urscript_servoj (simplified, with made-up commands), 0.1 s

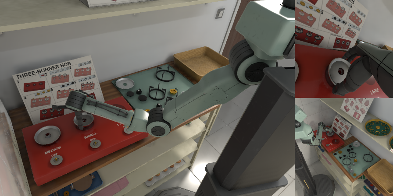R joints -72 32 75 -37 -99 77, 387 552 110, -1 3 -100, 97 -23 -1, 92, tips 19 -1 149, 31 111 150, 8 110 150, -13 52 67. Torso joints 739. Base. Camera -385 467 909, 72 -23 -65, -22 -97 9
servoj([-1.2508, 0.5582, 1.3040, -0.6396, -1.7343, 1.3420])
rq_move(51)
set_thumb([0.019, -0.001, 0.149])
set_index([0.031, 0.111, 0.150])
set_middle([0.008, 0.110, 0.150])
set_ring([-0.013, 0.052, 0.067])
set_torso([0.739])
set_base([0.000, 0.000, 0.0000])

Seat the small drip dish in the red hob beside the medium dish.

servoj([-1.2500, 0.5530, 1.2994, -0.6359, -1.7213, 1.3517])
rq_move(83)
set_thumb([0.020, 0.012, 0.149])
set_index([0.030, 0.103, 0.150])
set_middle([0.008, 0.106, 0.149])
